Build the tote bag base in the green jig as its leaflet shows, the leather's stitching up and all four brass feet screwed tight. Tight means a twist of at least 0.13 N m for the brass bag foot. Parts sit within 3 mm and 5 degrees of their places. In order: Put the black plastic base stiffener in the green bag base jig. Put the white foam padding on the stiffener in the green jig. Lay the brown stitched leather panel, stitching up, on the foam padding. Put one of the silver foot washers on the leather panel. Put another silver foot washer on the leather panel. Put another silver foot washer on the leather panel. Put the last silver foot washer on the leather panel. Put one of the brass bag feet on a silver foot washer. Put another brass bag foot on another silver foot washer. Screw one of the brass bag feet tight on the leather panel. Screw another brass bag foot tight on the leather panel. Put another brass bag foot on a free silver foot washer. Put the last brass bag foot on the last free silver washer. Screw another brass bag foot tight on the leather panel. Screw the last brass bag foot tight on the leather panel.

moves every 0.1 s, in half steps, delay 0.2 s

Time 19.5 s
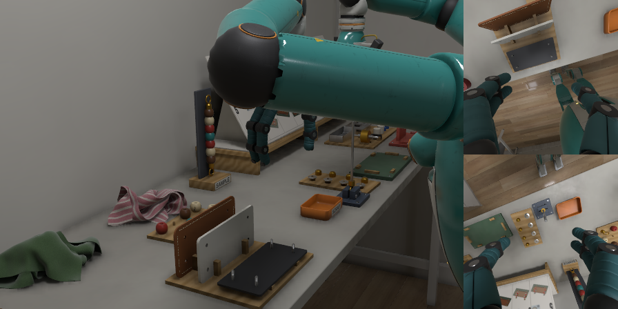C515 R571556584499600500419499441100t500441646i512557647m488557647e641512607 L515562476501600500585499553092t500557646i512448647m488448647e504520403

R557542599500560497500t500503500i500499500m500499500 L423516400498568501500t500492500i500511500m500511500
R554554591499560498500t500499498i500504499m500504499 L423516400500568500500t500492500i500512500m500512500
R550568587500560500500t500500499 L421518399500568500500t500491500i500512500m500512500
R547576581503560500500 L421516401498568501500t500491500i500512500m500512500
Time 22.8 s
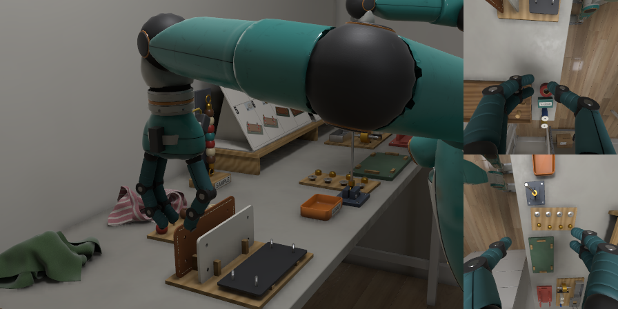C515 R573560586500600500414500552095t500443645i512556646m488556646e643513607 L477571428500600500586500449020t500519645i512482646m488482646e525517370

R438498390
R436516388
R436526391
R437534393
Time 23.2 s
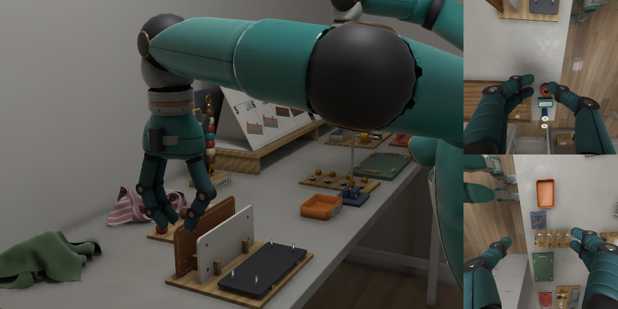C515 R559559562500600500414500551095t500443645i512556646m488556646e619512604 L477571428500600500586500449020t500519645i512482646m488482646e525517370

R437540393
R439544394e396512442
R440546396e402512434
R440548396
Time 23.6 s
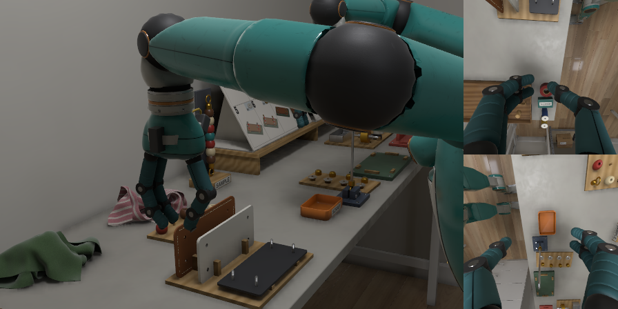C515 R545567539500600500414500552095t500443645i512556646m488556646e595515593 L477571428500600500586500449020t500519645i512482646m488482646e525517370

R440548396
R440548396
R440548396
R440548398
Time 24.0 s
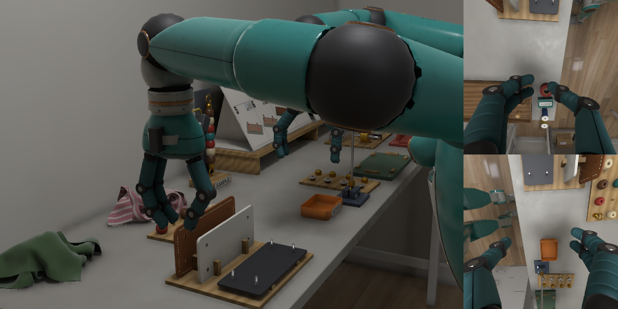C515 R531577516500600500414500552095t500443645i512556646m488556646e575520576 L477571428500600500586500449020t500519645i512482646m488482646e525517370

R439548397e444524394
R437548395e453524386
R440546398e462528384
R444546403
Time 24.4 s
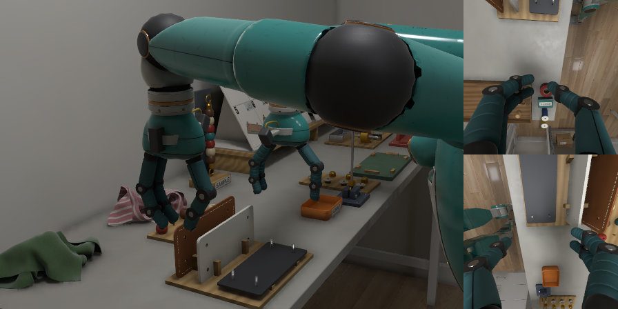C515 R518588494501600500414500552095t500443645i512556646m488556646e562526553 L477571428500600500586500449020t500519645i512482646m488482646e525517370

R447542413
R459528435
R476518460
R487508482
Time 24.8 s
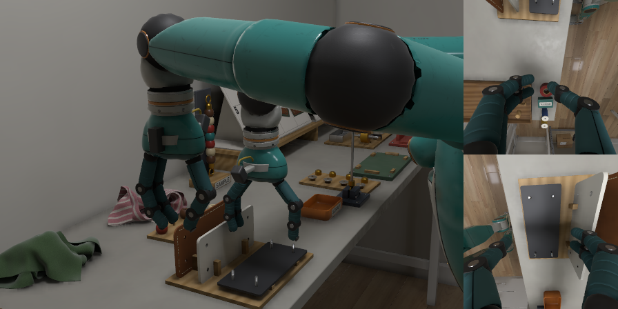C515 R507597475501600500414501552095t500443645i512556646m488556646e558533529 L477571428500600500586500449020t500519645i512482646m488482646e525517370

hold
hold
hold
hold
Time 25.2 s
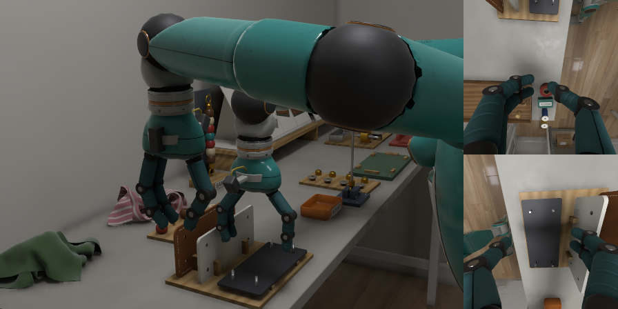C515 R505598473500600500414500552095t500443645i512556646m488556646e558533525 L477571428500600500586500449020t500519645i512482646m488482646e525517370

hold
R498500501
hold
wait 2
R502508509
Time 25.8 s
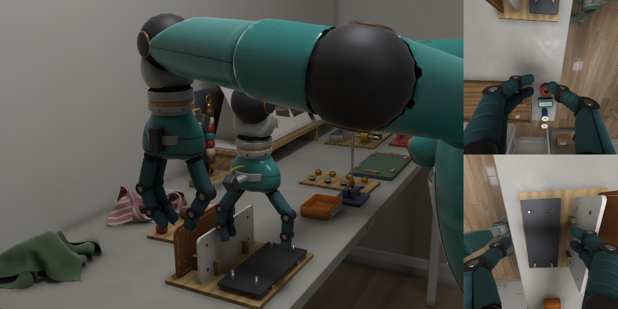C515 R505598473500600500414500552095t500443645i512556646m488556646e558534525 L477571428500600500586500449020t500519645i512482646m488482646e525517370

R506520519501500502500
R511532528
R515540532
R511538528
R506532516503500500500
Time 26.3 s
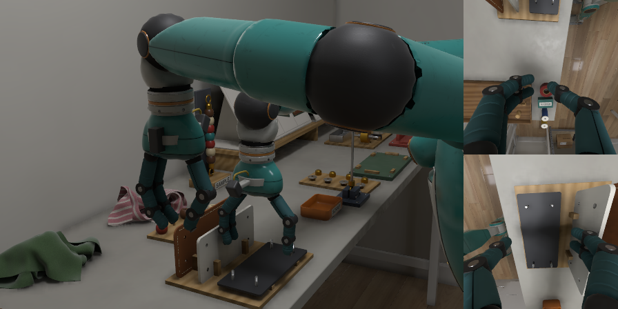C515 R507603478499600500414499552095t500443645i512556646m488556646e558537532 L477571428500600500586500449020t500519645i512482646m488482646e525517370

R502528506e500508500
R501528502500500500500e502508499
R500526500
R500520500
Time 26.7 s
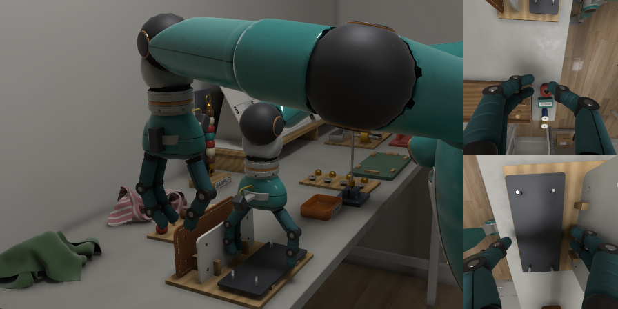C515 R508610481499600501414498551095t500443645i512556646m488556646e558539534 L477571428500600500586500449020t500519645i512482646m488482646e525517370

R500514500
hold
hold
Rt500505500i500495500m500495500
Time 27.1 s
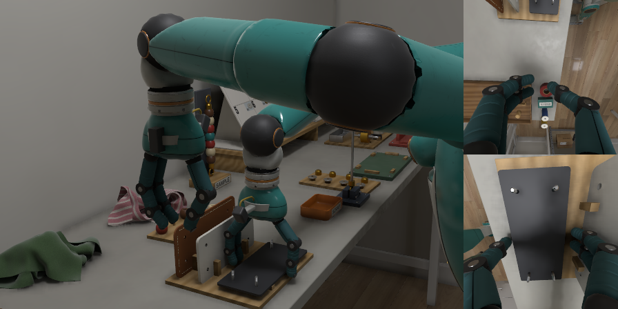C515 R508614481499600501414498552095t500443645i512556646m488556646e559541533 L477571428500600500586500449020t500519645i512482646m488482646e525517370

Rt500506500i500494500m500494500
Ri500494500m500494500
Ri500494500m500494500
Ri500494500m500494500
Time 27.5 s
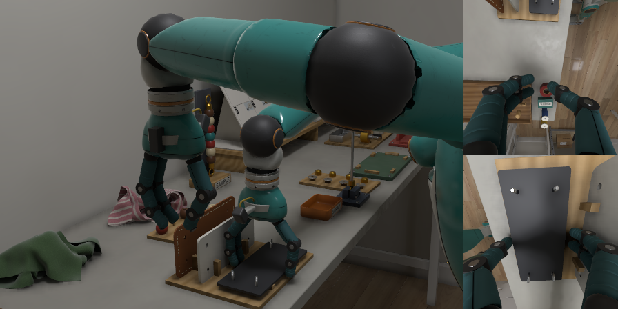C515 R508614481499600501414498551086t500448645i512551646m488551646e559541533 L477571428500600500586500449020t500519645i512482646m488482646e525517370

Rt500497500i500499500m500494500
Rt500501500i500498500m500498500
Rt500506500i500496500m500498500
hold
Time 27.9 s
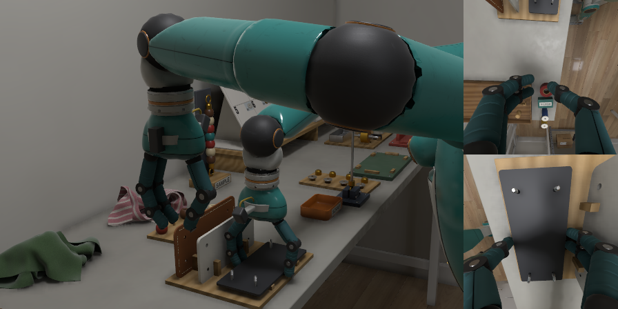C515 R508614481499600501414498552083t500446645i512548646m488546646e559541533 L477571428500600500586500449020t500519645i512482646m488482646e525517370

Rt500508500i500494500m500496500
Rm500495500
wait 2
R500488500
R501476502
R504468505
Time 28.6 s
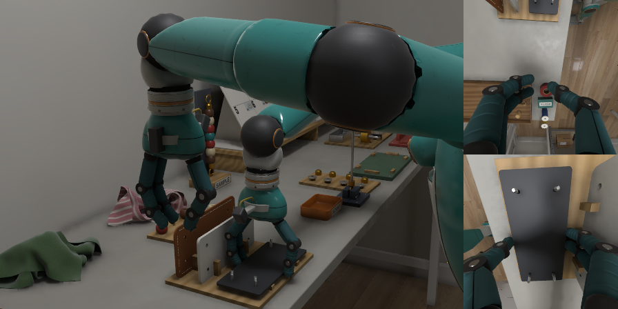C515 R508614481499600501414498551081t500448645i512547646m488547646e559541533 L477571428500600500586500449020t500519645i512482646m488482646e525517370

R506464510
R514462525
R524460540
R537448560e513460579
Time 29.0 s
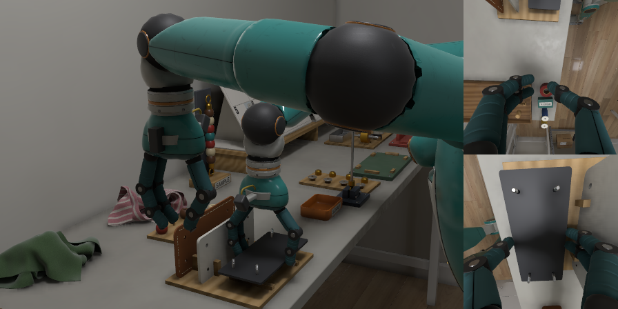C515 R509606482499600501414498551081t500448645i512547646m488547646e559536538 L477571428500600500586500449020t500519645i512482646m488482646e525517370

R546434579e524450596
R551426588
R554424591
R554424591
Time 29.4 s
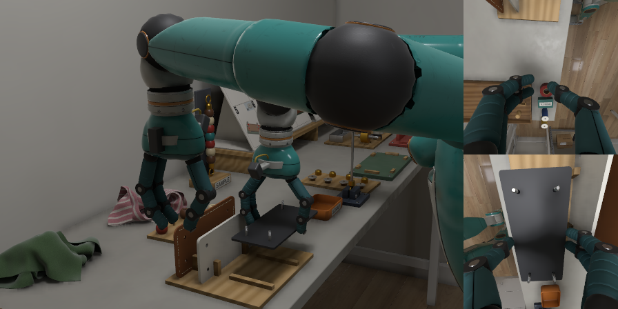C515 R518594497498600501414498551081t500448645i512547646m488547646e564527558 L477571428500600500586500449020t500519645i512482646m488482646e525517370

R554424591
R554424591e566452581
R555424593500498497500
R554426591
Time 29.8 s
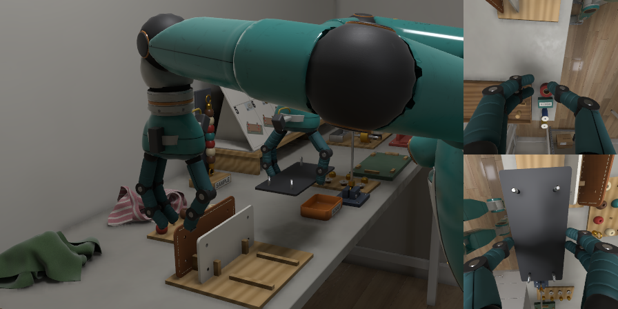C515 R530578516498600501414498552081t500448645i512547646m488547646e577517578 L477571428500600500586500449020t500519645i512482646m488482646e525517370

R555430593
R556434597
R559440600
R561452603
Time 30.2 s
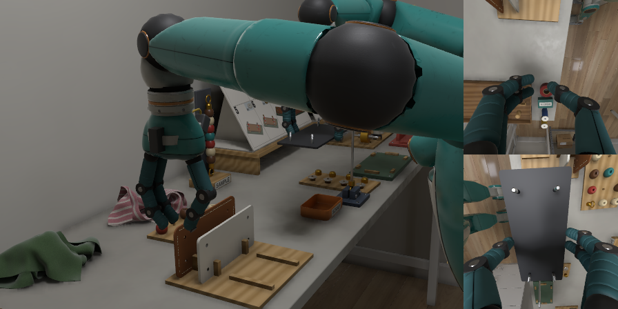C515 R542562536498600501414498551081t500448645i512547646m488547646e595511592 L477571428500600500586500449020t500519645i512482646m488482646e525517370

R563460607e608488547
R564472609e612494540
R564480609e611498530
R564488612 L500498500
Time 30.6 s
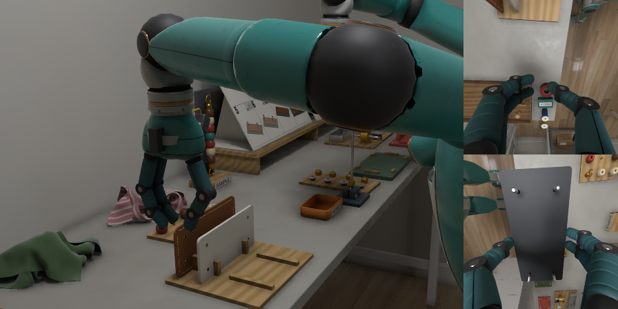C515 R556553559498600501414498551081t500448645i512547646m488547646e618509603 L477571428500600500586500449020t500519645i512482646m488482646e525517370

R566498612
R565504610
R564512609500500500500
R564528609
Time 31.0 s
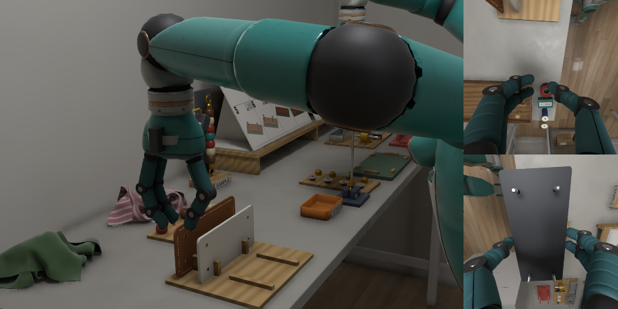C515 R571551582499600501414499551081t500448645i512547646m488547646e642510606 L477571428500600500586500449020t500519645i512482646m488482646e525517370

R561540603
R557556599
R554568591
R551582585
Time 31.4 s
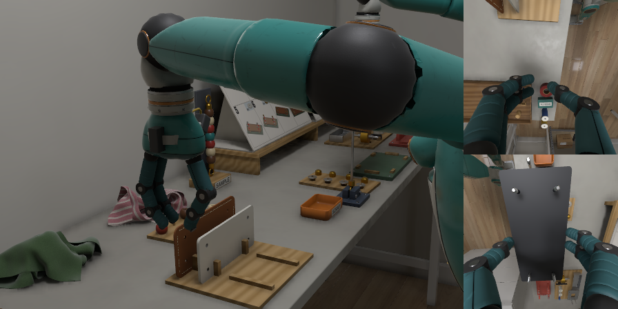C515 R585558605499600500414499551081t500448645i512547646m488547646e660511603 L477571428500600500586500449020t500519645i512482646m488482646e525517370

R547590578
R543596574
R542598569
R537594560
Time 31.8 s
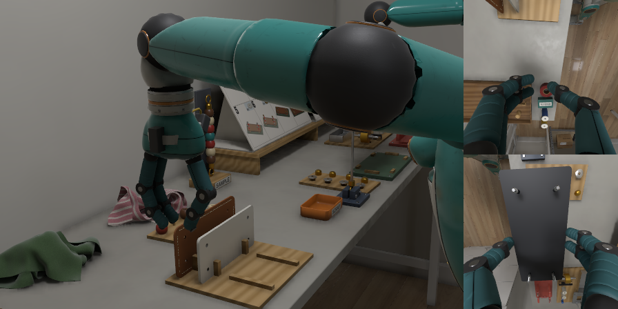C515 R596576624499600500414499551081t500448645i512547646m488547646e667513602 L477571428500600500586500449020t500519645i512482646m488482646e525517370

R533584553
R523566538
R514550525501500502500
R508544512
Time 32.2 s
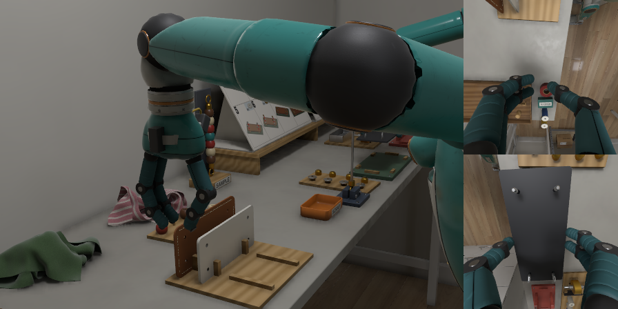C515 R604595636500600500414499551081t500448645i512547646m488547646e667516603 L477571428500600500586500449020t500519645i512482646m488482646e525517370

R504544505
R501540502
R500532500
R499518498e491500502
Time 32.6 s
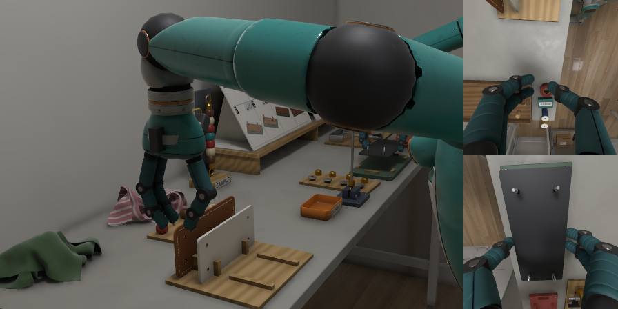C515 R606605639499600501414499550081t500448645i512547646m488547646e665519604 L477571428500600500586500449020t500519645i512482646m488482646e525517370

hold
hold
hold
hold
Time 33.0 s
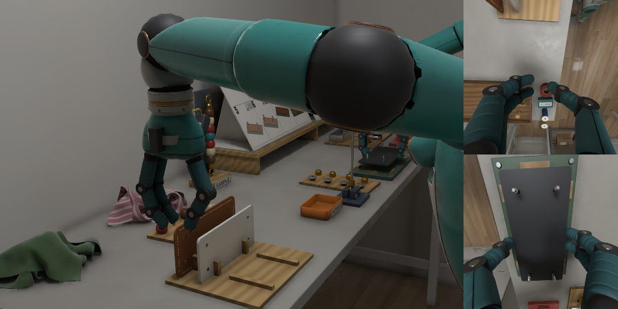C515 R606609639499600501414499550081t500448645i512547646m488547646e664519604 L477571428500600500586500449020t500519645i512482646m488482646e525517370

hold
hold
hold
R502498499
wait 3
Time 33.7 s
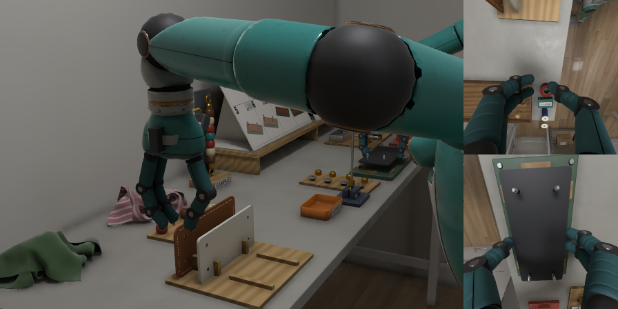C515 R606609639499600501414499550081t500448645i512547646m488547646e664519604 L477571428500600500586500449020t500519645i512482646m488482646e525517370

R498502501
R498506501
R497508500499498498500
R499508498
R500510500
R500510500
